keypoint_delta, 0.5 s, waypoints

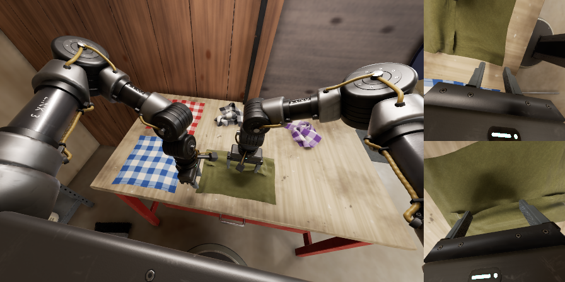R 127 589 343, 0 100 0, -98 0 18, 103. L -56 565 275, 17 99 -3, -18 0 -98, 40. Base. Camera 1449, 0 77 64, 100 0 0

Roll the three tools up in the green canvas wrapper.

R499500494500501500500501500 L500500500 B500500500
